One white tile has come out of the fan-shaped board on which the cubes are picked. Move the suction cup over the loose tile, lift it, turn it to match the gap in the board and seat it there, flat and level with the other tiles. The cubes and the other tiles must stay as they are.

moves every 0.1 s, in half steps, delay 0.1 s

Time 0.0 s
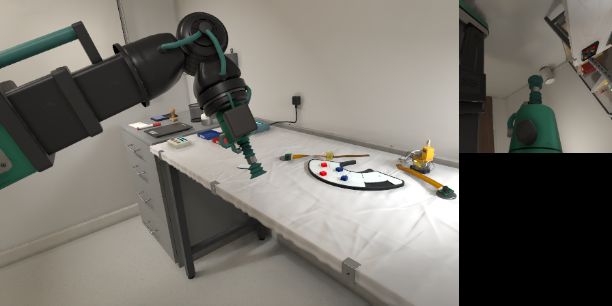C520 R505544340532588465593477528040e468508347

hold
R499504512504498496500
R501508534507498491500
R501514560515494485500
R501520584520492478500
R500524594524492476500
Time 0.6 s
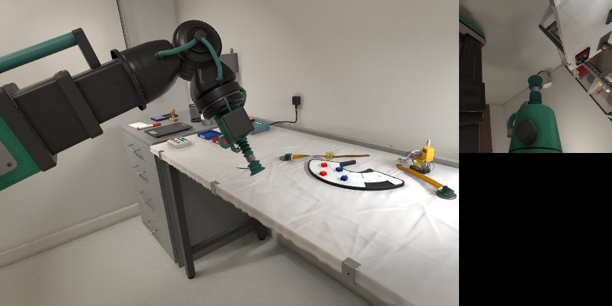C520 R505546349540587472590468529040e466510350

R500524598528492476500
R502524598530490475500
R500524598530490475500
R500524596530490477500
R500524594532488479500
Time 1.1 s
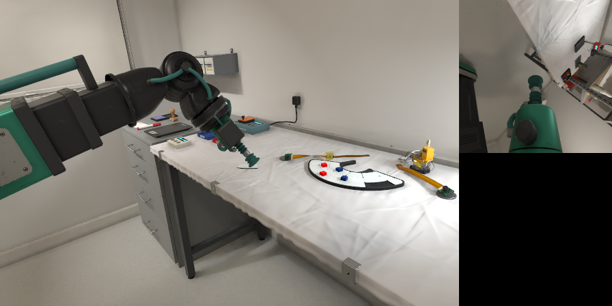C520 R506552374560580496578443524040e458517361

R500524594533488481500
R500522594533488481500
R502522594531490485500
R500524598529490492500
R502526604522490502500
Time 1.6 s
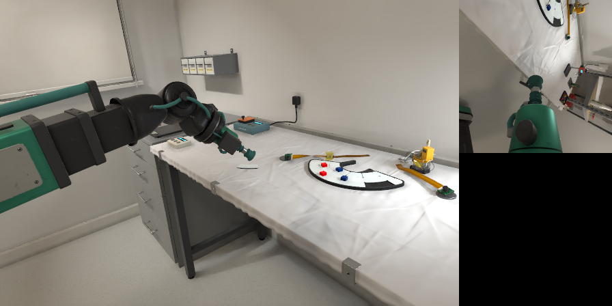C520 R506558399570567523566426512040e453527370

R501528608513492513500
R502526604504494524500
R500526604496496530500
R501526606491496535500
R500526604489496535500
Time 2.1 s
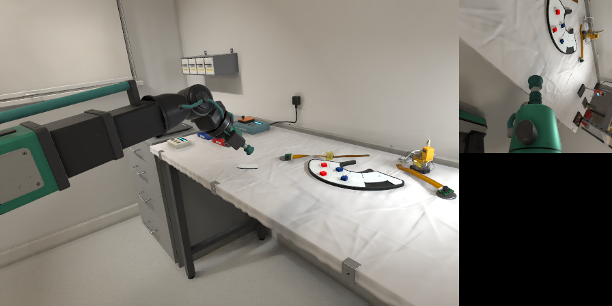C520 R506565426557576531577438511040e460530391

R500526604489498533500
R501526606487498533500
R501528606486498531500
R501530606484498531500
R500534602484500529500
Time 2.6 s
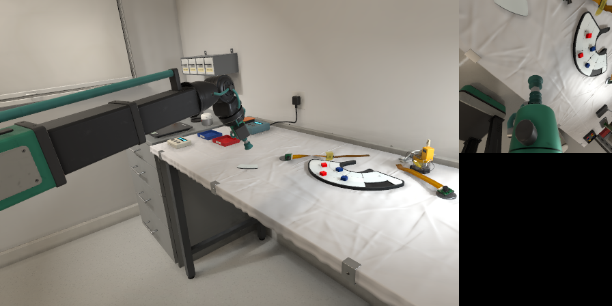C520 R507572454532592522591464518040e474529421

R502538602484500527500
R500542602482500528500
R502544598482500526500
R501544586484500521500
R500546572486500519500
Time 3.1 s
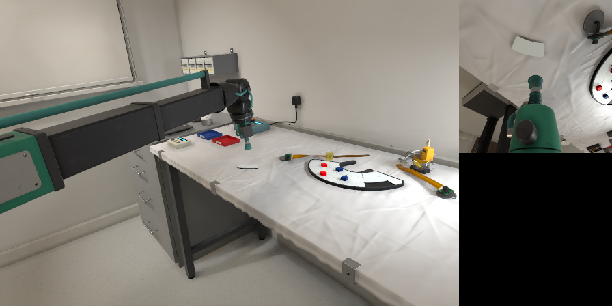C520 R507583479509599507597490522040e487534453

R500540548489500513500
R500532524493500509500
R499520508
R500510502
hold
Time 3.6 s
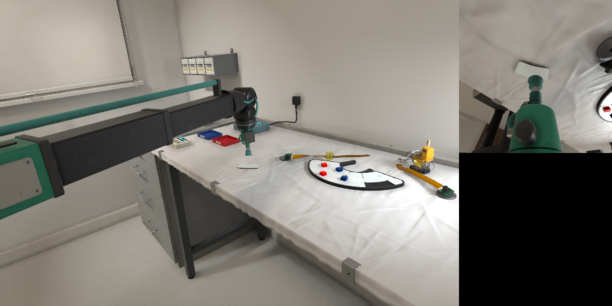C520 R507591488500600500598500522040e493542468

hold
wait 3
R496510496
R493522493500500500460
R493532491
R493532493
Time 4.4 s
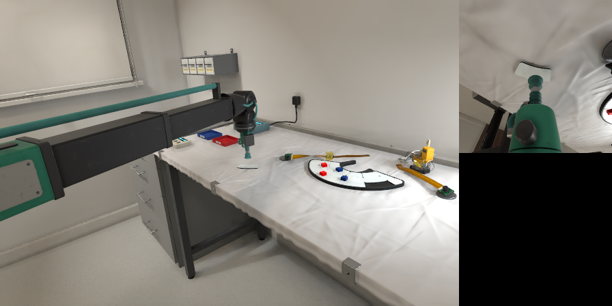C520 R506594487500600500598500522040e492544467

R496530494
R498524496
R500518498
R500512500
R500508502
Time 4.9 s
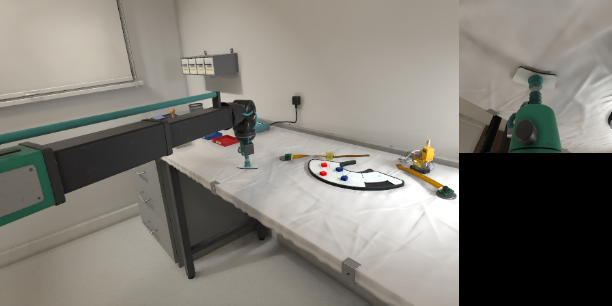C520 R506600486500600500598500522000e491550466

hold
R500498500
R500488500
R500474500
R500460500
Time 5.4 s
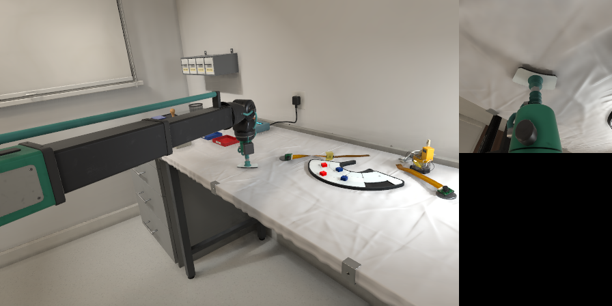C520 R506599486500600500598500522000e491550466

R500456500
R500460500
R500474500
hold
hold
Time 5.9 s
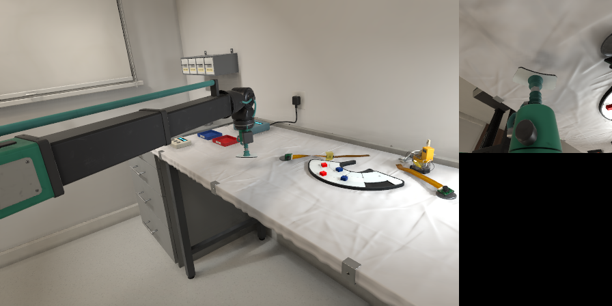C520 R506590486500600500598500522000e491542466

hold
R504490498506500496500
R510480495513498491500
R523466486521496484500
R536458477526496480500
R546454470528496476500
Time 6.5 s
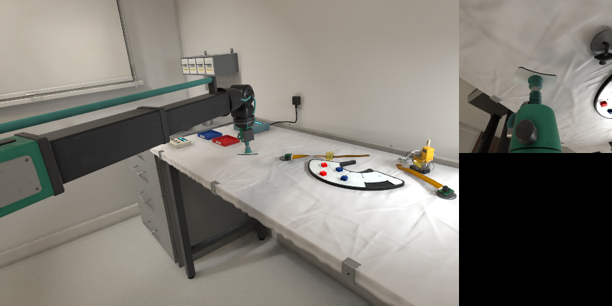C520 R508586485506599508597492523000e490539461

R551456466528496476500
R553462466528496474500
R555468465528496474500
R553476466526496472500
R553482466526496470500
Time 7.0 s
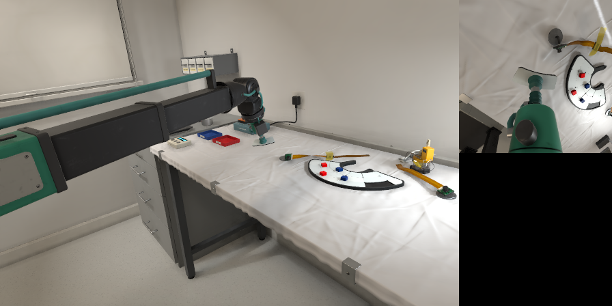C520 R521576476526591533591466521000e492533442

R552490468524498470500
R554494468524498470500
R553496466524498470500
R553498466523498468500
R553500466521500468500
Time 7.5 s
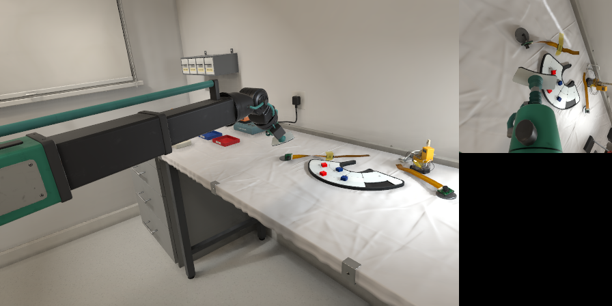C520 R535573468547572551578439513000e494539425

R557502463518500468500
R567500456506500477500
R574500452493500489500
R575500454482498505500
R569500458473498516500
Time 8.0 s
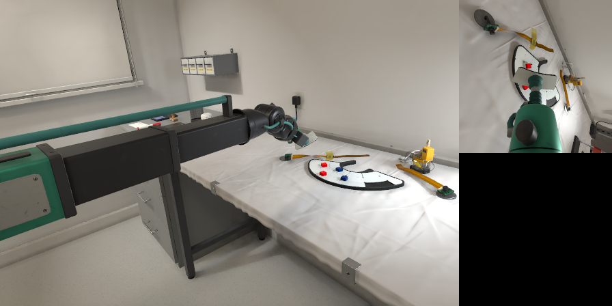C520 R551573457561555557563423507000e502546413

R563500461470498523500
R563500461470498525500
R565502459470496527500
R563504461472496526500
R563508461474494528500
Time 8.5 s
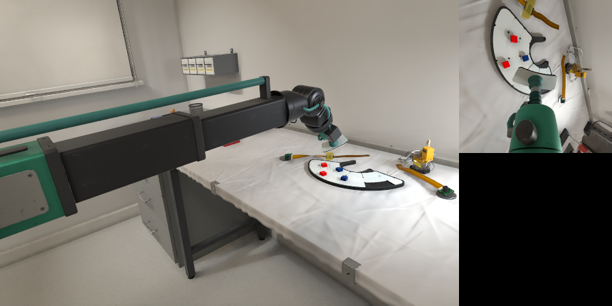C520 R567573446547577543575440526000e525537411

R565514459474494528500
R565524459476494530500
R561530463476494530500
R554532468480494528500
R544530472484494523500
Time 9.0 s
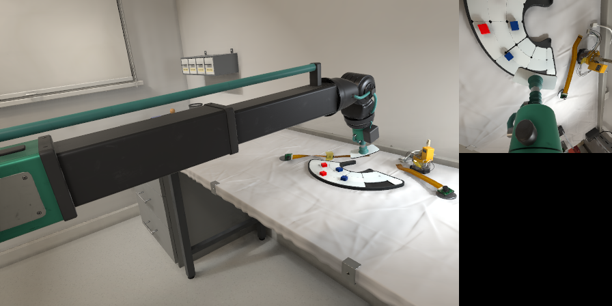C520 R584578436523594526585468541000e551533410

R532528477488496519500
R521524486491498513500
R511518493495498506500
R506514498498500504500
R502510498
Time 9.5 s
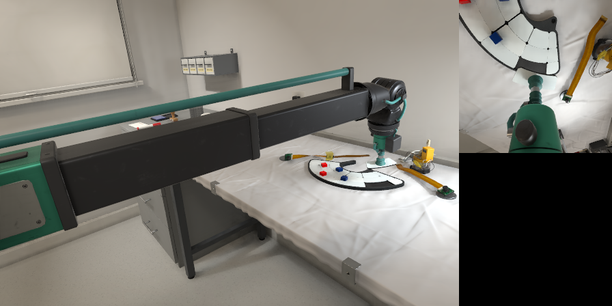C520 R591585431508598516587485546000e566537411

R502506500500500502500
hold
hold
hold
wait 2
R498508500
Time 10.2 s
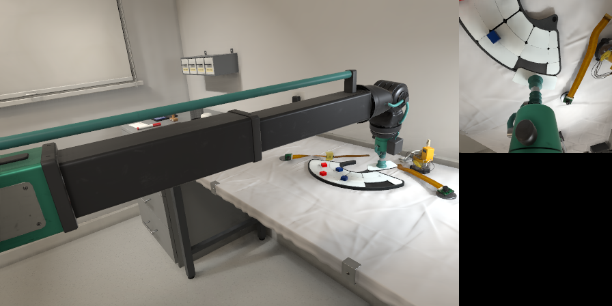C520 R592586431507598516588486546000e567539411

R498516500
R498534500
R498548500
R498544500
R500528500
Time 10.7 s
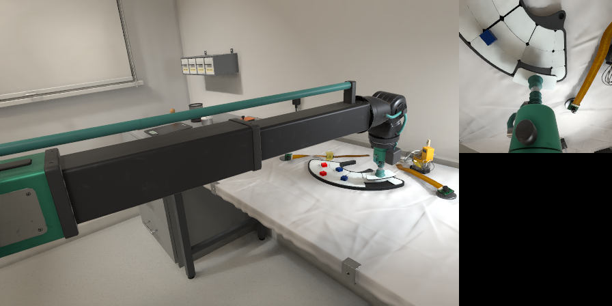C520 R591594431507598516588486546000e566544411

R500516500
R500512500
R500510500
R500508498
R498506498
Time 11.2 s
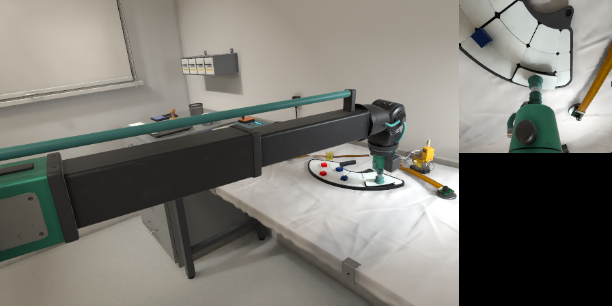C520 R591598431507598516588486546000e566549411

R498502496
R498502498496500500500
R500502498490500503500
R500504500488500505500
R500502500488500505500
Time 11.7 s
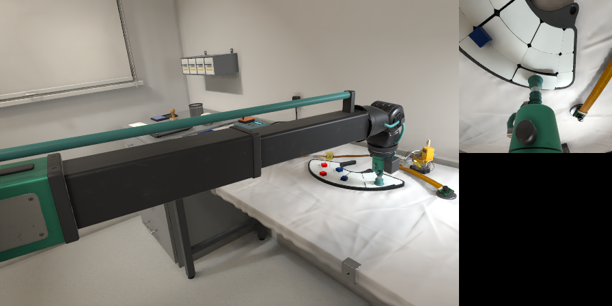C520 R591599430506599512588489547000e566550411

R500502500488500505500
R500502502489500507500
R500504502489500507500
R500506502488500505500
R500504500492500503500
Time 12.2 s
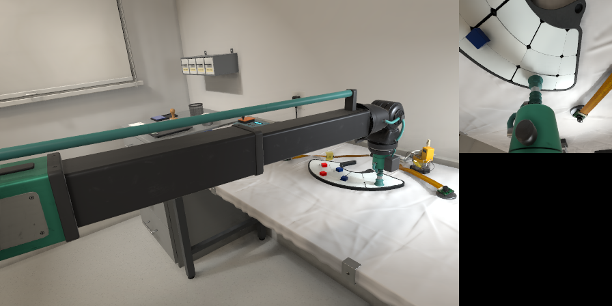C520 R591599430501600502588498547000e569550416

hold
hold
R500502500500500500530
hold
hold
hold
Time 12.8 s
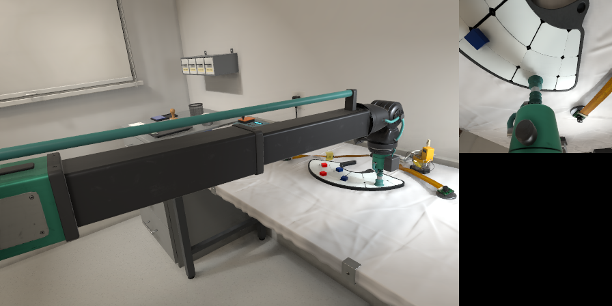C520 R591600430500600500588500547000e570550418

hold
hold
hold
R500498500
R500494500
R500490500
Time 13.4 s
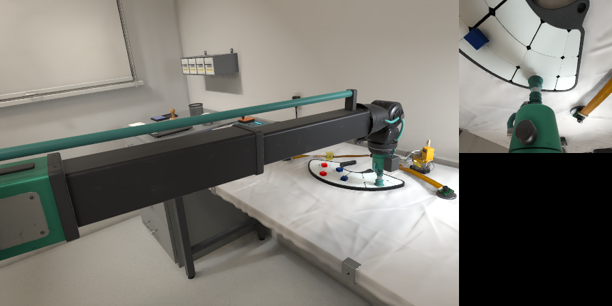C520 R591600430500600500588500547040e569550418

R500476500
R500458500
R496442498504500494500
R490430495511500481500
R485430491518500472500
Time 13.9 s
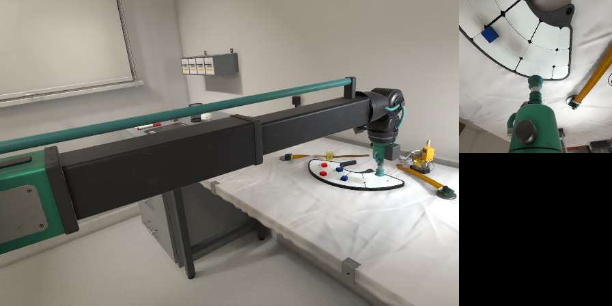C520 R591590430503600502588496547040e569543417

R483442489519500468500
R483456489519500468500
R483462489519500468500
R483466489519500468500
R483470489519500468500
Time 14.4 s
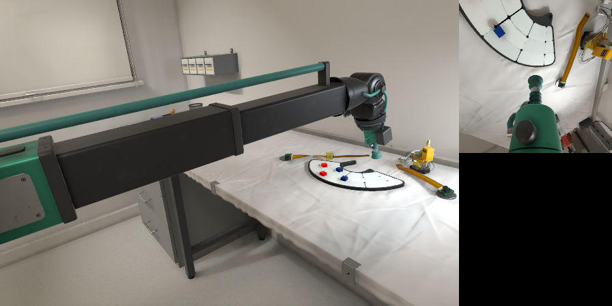C520 R586577428530594518583465544040e552533407

R483472491519500466500
R483470491519500468500
R483470489519500468500
R483472489519500468500
R483472489519500466500
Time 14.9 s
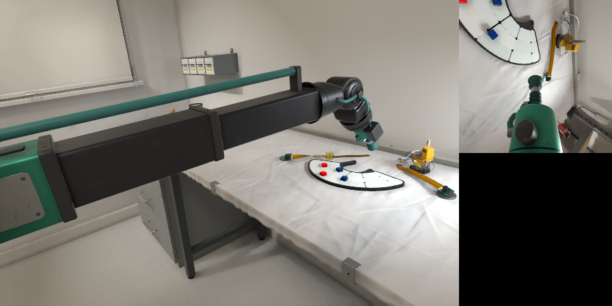C520 R582569425555577533568436535040e536533398

R483472491519500468500
R485474491518500470500
R487478493514500475500
R492484495511500483500
R496492496505500492500
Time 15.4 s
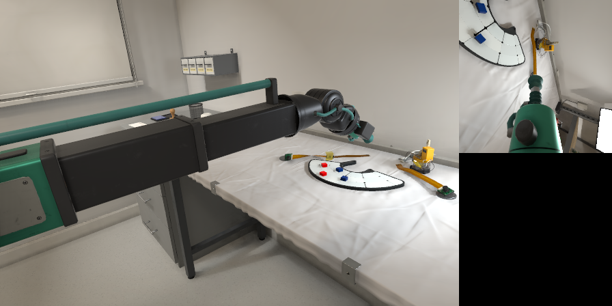C520 R578563423572555542550417525040e523536390

hold
R500500500
hold
hold
hold
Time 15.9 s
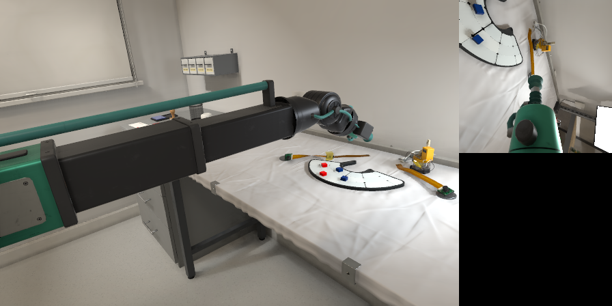C520 R578562423573553543548416524040e522537389

hold
hold
hold
hold
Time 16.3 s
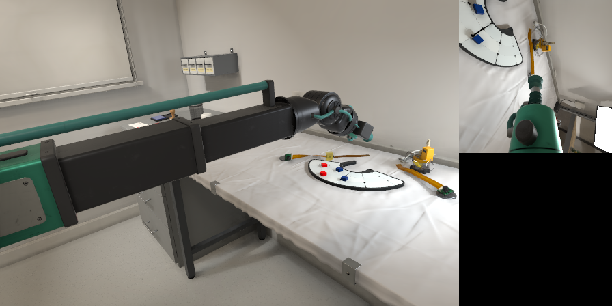C520 R578562423573553543548416524040e522537389

hold
hold
hold
hold
hold
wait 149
done
